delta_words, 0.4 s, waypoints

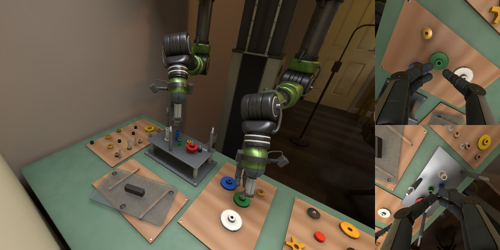R -20 302 509, -1 100 4, -10 -4 99, 3, tips 0 -11 145, 12 10 146, -12 10 147. L 183 405 322, 0 100 1, -14 1 -99, 18, tips 0 18 145, 12 -16 146, -12 -16 146. Base. Camera 459, 3 53 85, 100 -6 0

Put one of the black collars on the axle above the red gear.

R right 58 down 22 near 51 ccw 7 close 3t500507497i500495498m500494498 L right 8 down 6 near 6 tipaway 0 open 1t500500500i500500500m500500500 B500500500
